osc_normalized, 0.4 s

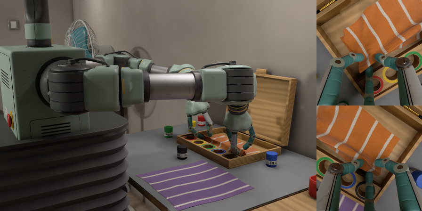R 645 -94 40, 26 21 -94, 5 -98 -20, 28, tips 0 -22 147, 19 11 147, -19 11 147. L 646 90 40, 25 -21 -94, -5 -98 20, 29, tips 0 23 146, 19 -11 146, -19 -11 147. Base. Camera -166 -958 451, 48 85 -22, 87 -50 -1

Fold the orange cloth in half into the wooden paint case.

[-0.023, 0.003, 0.028, 0.000, 0.000, 0.000, 0.59, 0.000, 0.000, 0.000, 0.000, 0.000, 0.000, 0.000, 0.000, 0.000, -0.014, -0.003, 0.029, 0.000, 0.000, 0.000, 0.60, 0.000, 0.000, 0.000, 0.000, 0.000, 0.000, 0.000, 0.000, 0.000, 0.000, 0.000, 0.000]
